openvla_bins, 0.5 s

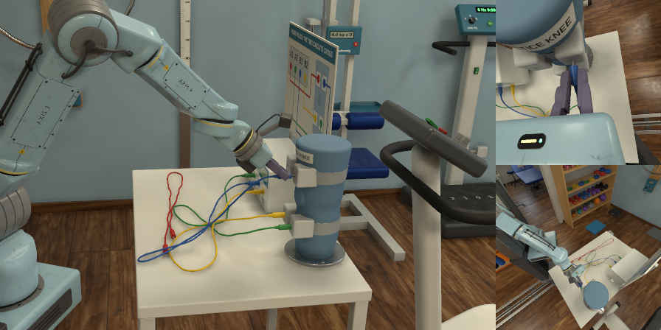R 73 18 1273, 72 58 38, 19 36 -91, 11. Base. Camera 673, 4 -94 -35

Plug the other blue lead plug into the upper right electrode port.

138 128 129 128 128 128 0 128 128 128
